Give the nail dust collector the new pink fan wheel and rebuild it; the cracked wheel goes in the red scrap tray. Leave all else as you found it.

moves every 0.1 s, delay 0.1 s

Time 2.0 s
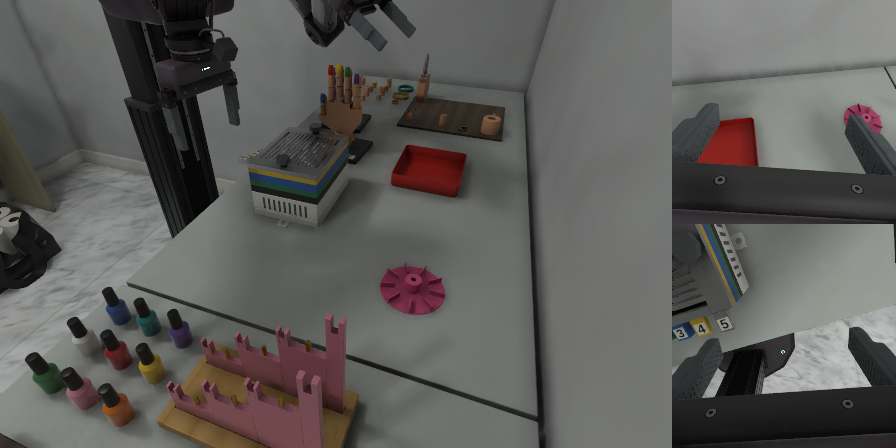C538 R443574406500600500445500416110e379484376 L527542438568557455445500417110e490554542

hold
hold
R499499502 L499499503
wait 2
R500499502
B500504495
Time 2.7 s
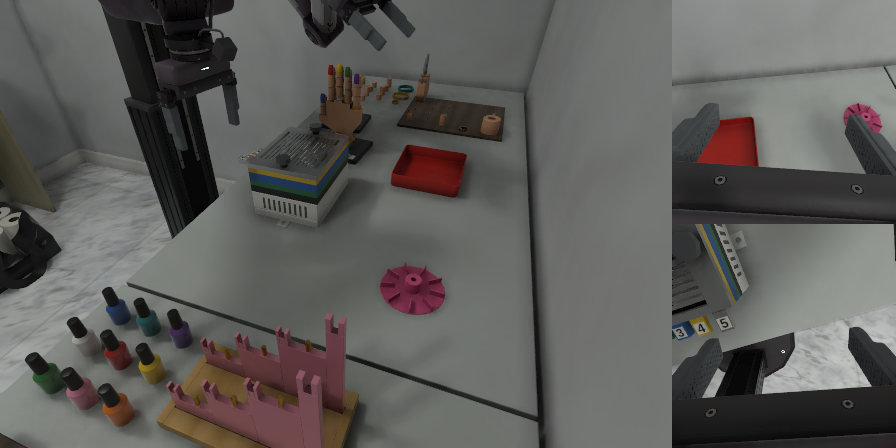C538 R443574407500600500445500416110e379484376 L527542438568557455445500417110e489554542

B502513482
B504526466
B505538451
B507546441
B508550435
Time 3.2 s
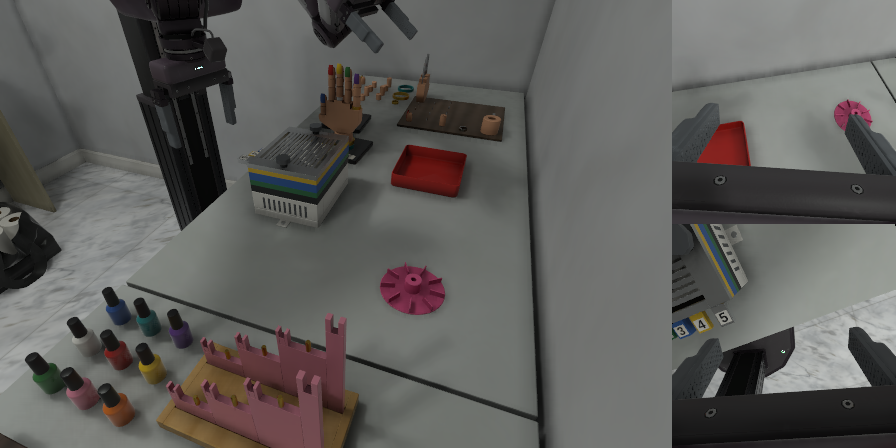C538 R439574411500600500436500423110e373484391 L527542432563558447435500424110e504555540

B508550434
B507547437
B507540446
B505530460
B503518476
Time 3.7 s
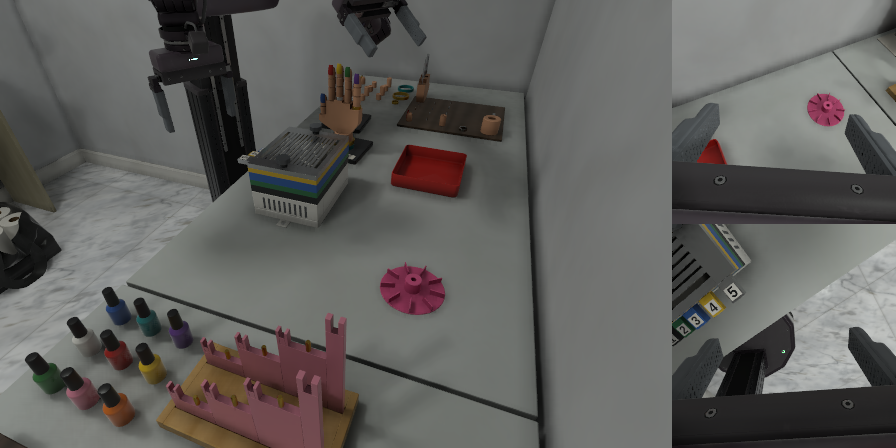C538 R435574422500600500420500440110e365484416 L525542423549557434420500441110e526554532

hold
hold
hold
hold
hold
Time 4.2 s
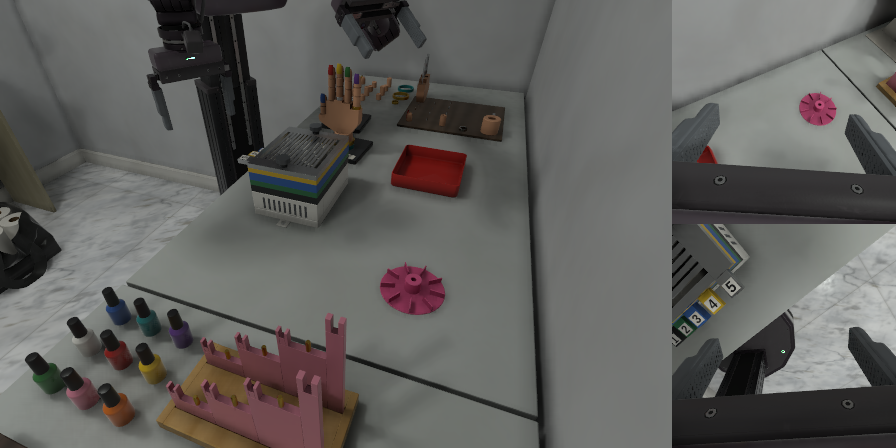C538 R434574423500600500418500442110e364484417 L524542421547557433418500443110e527554532

hold
hold
L498498500500502499500
L495495497500504496500
L492493494501508492500
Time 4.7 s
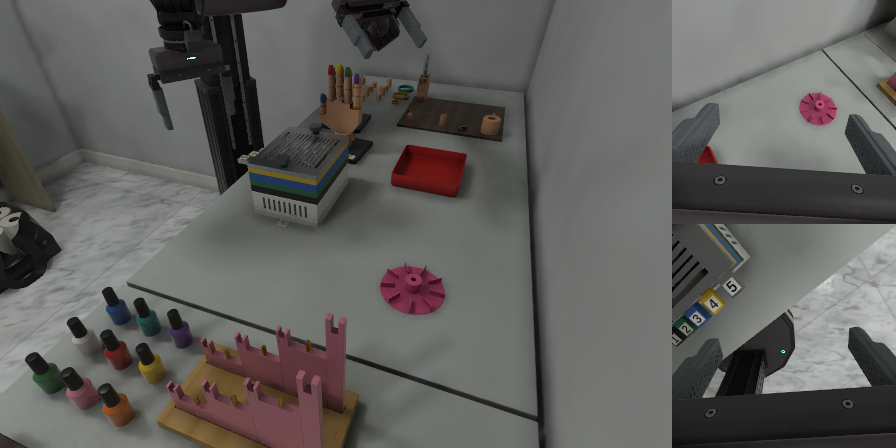C538 R434574423500600500418500442110e364484418 L524542421546557432417501444110e528554531

L490491491502512489500
L486488488503515485500
L482486486503519481500
L479486485503522478500e511487493
L475487485504524474500
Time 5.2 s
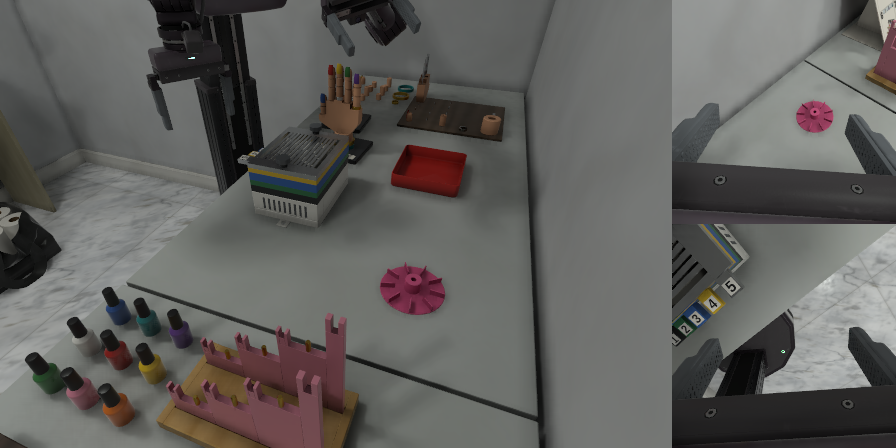C538 R434574423500600500418500442110e364484418 L516536414541548422409529470110e533548527

L472487485505527470500
L471490486506529467500e512480491
L469494488507530464500e512479491
L469499491508531460500e515474491
L471504495508533458500
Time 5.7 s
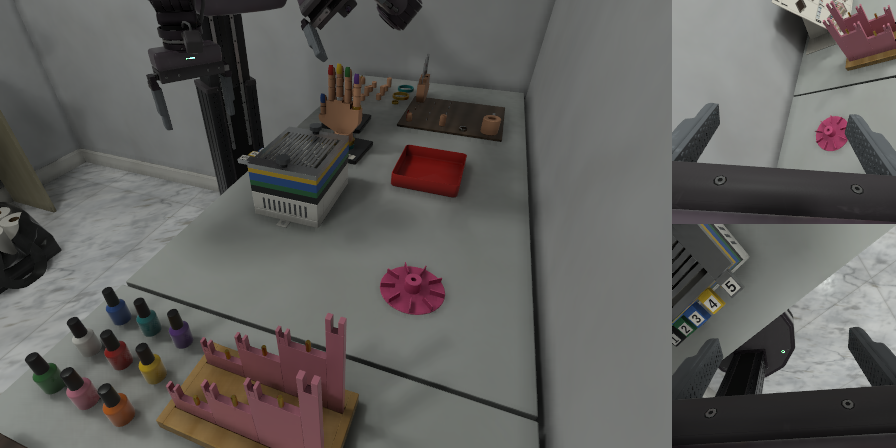C538 R434574423500600500418500442110e364484418 L500531406522538410442579519110e541535522

L475510499509534456500
L481516503510534455500
L487521507510534454500e514465497
L496526512511534454500e515462500
L505529516512534455500e511462501
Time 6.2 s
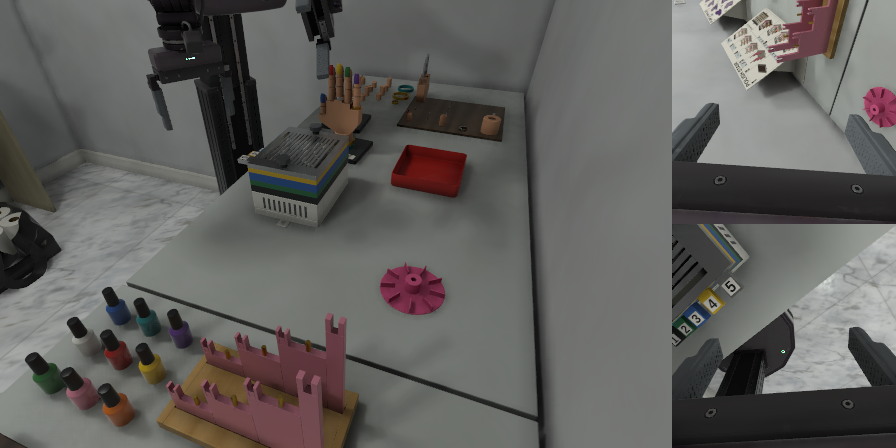C538 R434574423500600500418500442110e364484418 L489540406498547411541581542110e549516520

L515530521514534456500e510461503
L524529525515534459500e509462506
L532527529516533462500e508463508
L539524533517532465500e505462509
L543519537518531468500e503463510
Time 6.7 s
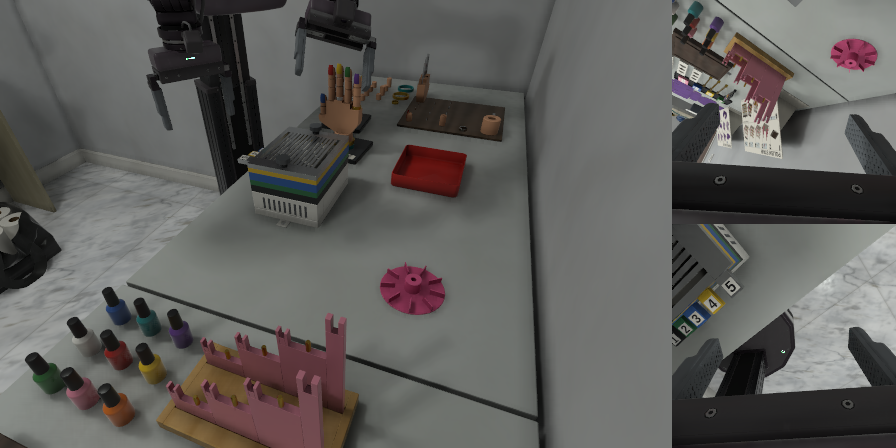C538 R434574423500600500418500442110e364484418 L501556419494573432599514506110e554495525

L546514540518529472500e502467513
L547509542519527477500e501469514
L546505544519525482500e499472514
L544500545519523485500e498473514
L540496545518521489500e497476514
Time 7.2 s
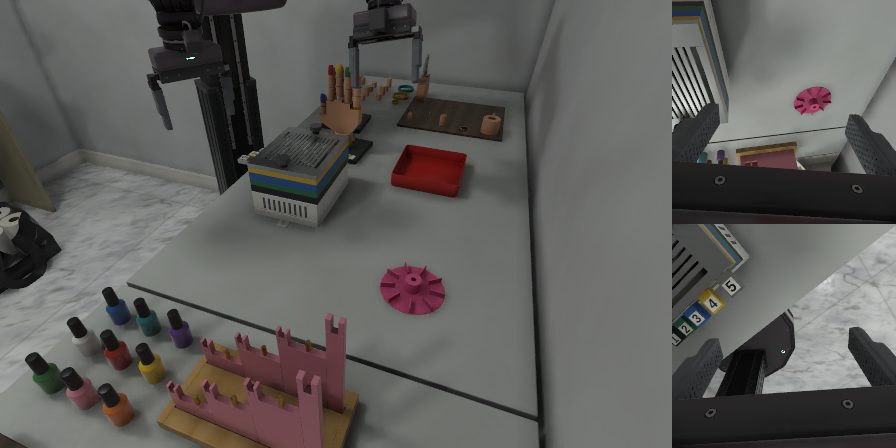C538 R434574423500600500418500442110e364484418 L527562441503592462585478453110e554479534

L535493543516519492500e497479514
L530492541514517495500e497482514
L525490538513515497500e496483512
L521490535512513499500e496486510
L517490531510511501500e497489509
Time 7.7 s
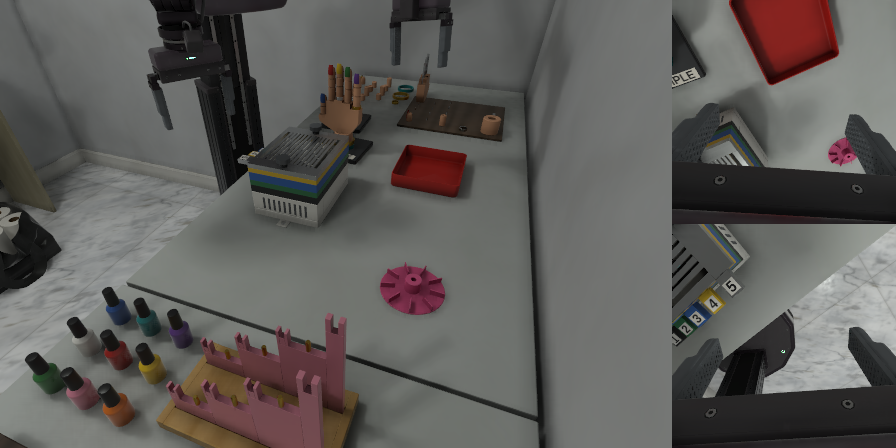C538 R434574423500600500418500442110e364484418 L544558463505599487562487423110e553469543

L512490527508509502500e497490508
L509491523506508501500e497492507
L507493519505506501500e497493504
L504495514504504502500
L502496509
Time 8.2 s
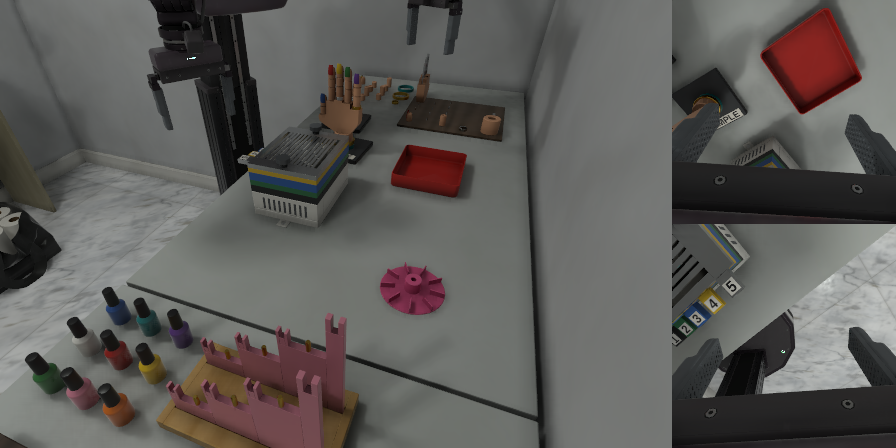C538 R434574423500600500418500442110e364484418 L550554476501600499550499413110e552465548

L501498505501501500500
hold
L499499501
L499499501
hold
hold
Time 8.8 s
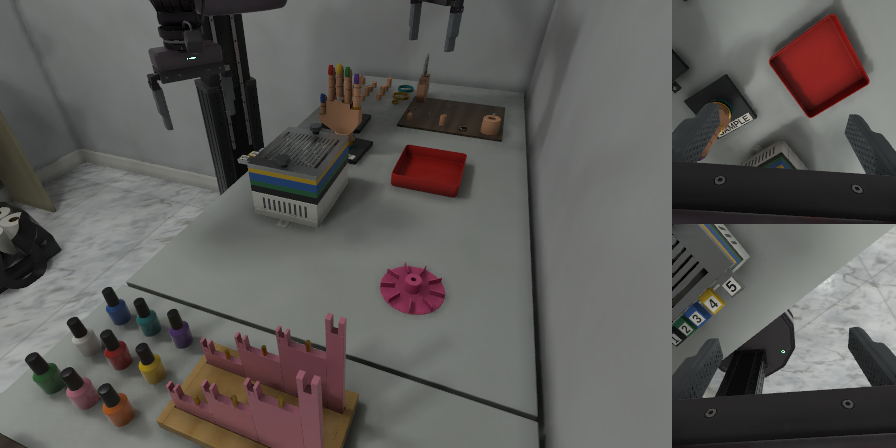C538 R434574423500600500418500442110e364484418 L551553477500600501548500412110e551465549

hold
L498499500
hold
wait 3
R503499502500499500500
R511499503500496500500
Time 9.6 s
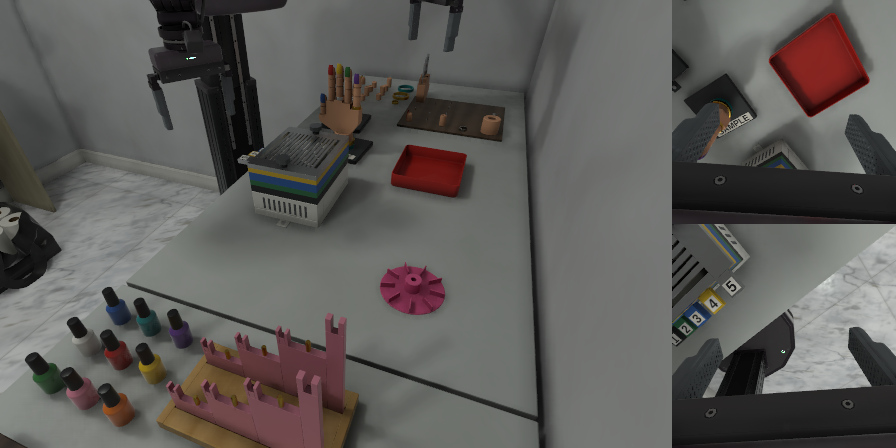C538 R435574423500600500419500442110e365484417 L551553477500600501548500412110e551465549

R520499505500493500500e524493493
R527498508500490500500e534488493
R533498512499488500500e540488493
R536499516499487499500e543490495
R536500519500486499500e545490498
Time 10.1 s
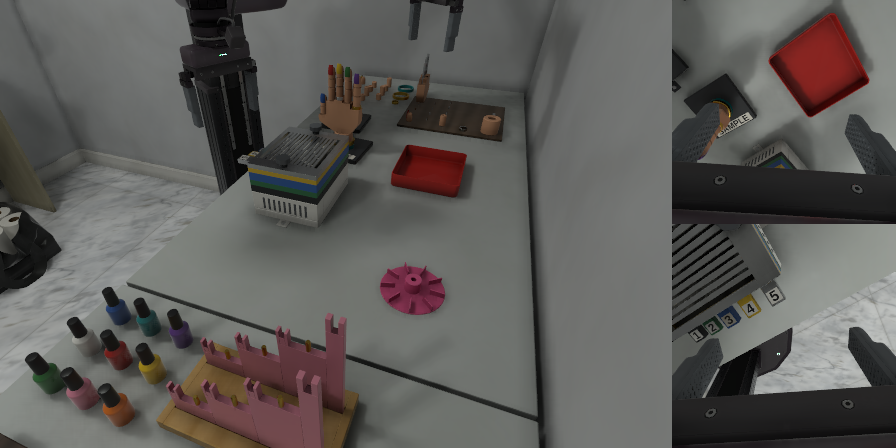C538 R450574428500600500432500427110e383478414 L551553477500600501548500412110e551465549

R534500520501487500500e544490501
R529500520500488500500e540492503
R523501518500490500500e533495504
R516501514500493500500e523497503
R507500508e512499502
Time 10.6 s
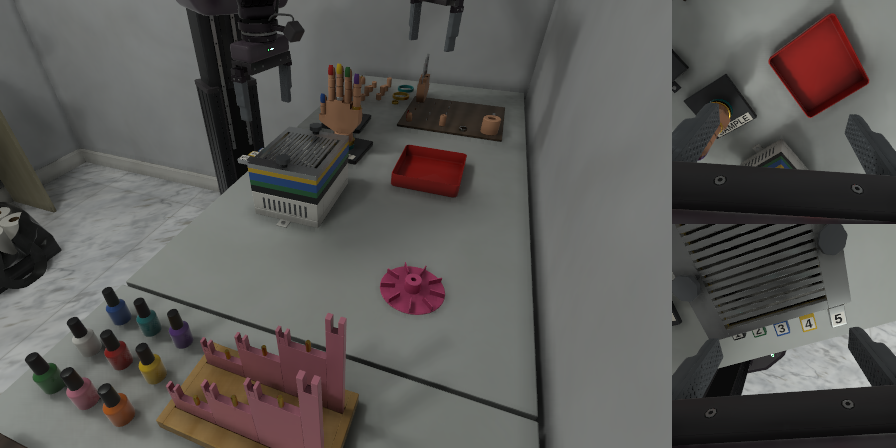C538 R466575438499600500448499415110e402474415 L551553477500600501548500412110e551465549

R501499503500499499500e504500501
hold
hold
hold
hold
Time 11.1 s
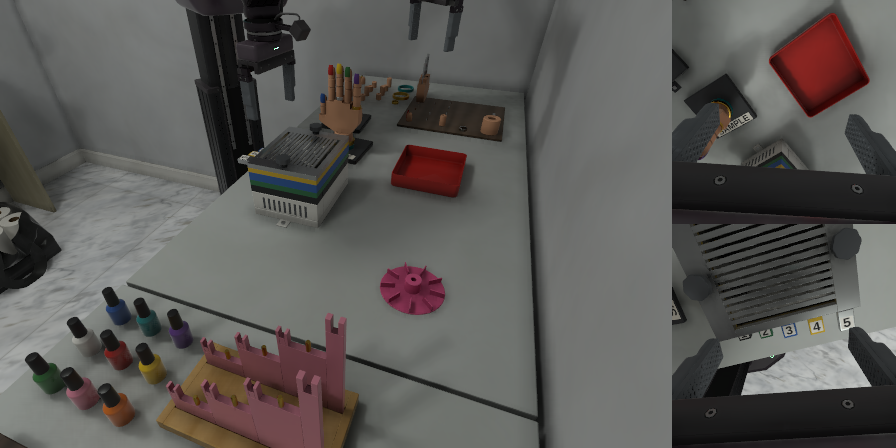C538 R466574438500600500449500414110e403474416 L551553477500600501548500412110e551465549

hold
R497500500
R497500499
hold
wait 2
R501503490500505500460 L486499496500505500460
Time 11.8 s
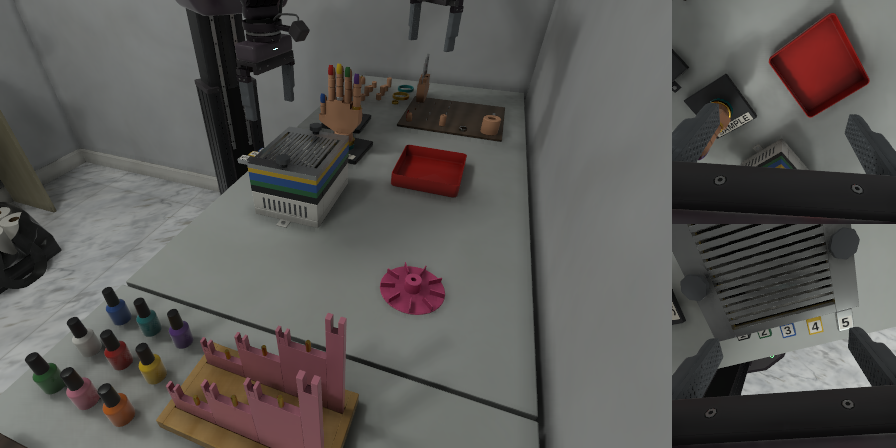C538 R466575438500600500449500414110e402474415 L551553477500600501548500412110e551465549

R505508478500510500460 L472499490500510500460
R508512467500514500460 L459499484500513500460
R509514461500517500500 L451500481500516500500e492491472
R509514462500517499460 L448500481500517500500e489490469
R508514468500515499460 L449501482499518501460e487492467
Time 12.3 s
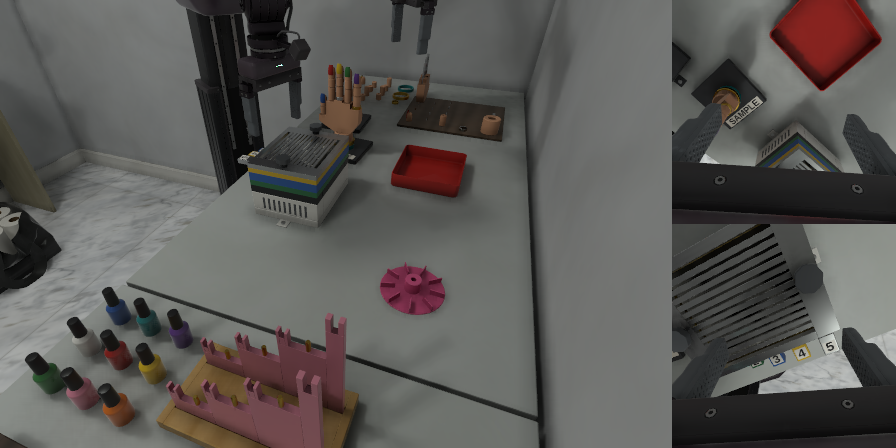C538 R470580422499600501430500429084e404480414 L532553470501600501527501404091e548461537

R505518480500510500465 L450507483499518501460e488497465
R503523490499505500500 L452514483500518501472
R501523497 L455522484500519500500
R500518499500500499460e506509500 L459529485499519500500
R499510501500500499460 L463535487499518501500
